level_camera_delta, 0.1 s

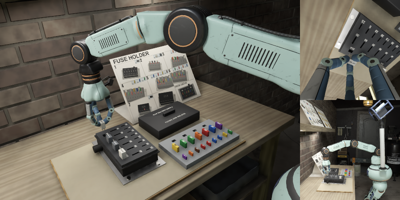R -203 430 728, 4 100 -5, 54 -6 -84, 9, tips 0 -9 144, 12 7 146, -12 7 146. Base. Camera 555, -3 44 90, 100 6 0

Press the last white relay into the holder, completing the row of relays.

R500509501500500500519t500521486i462483467m537483468 B500500500
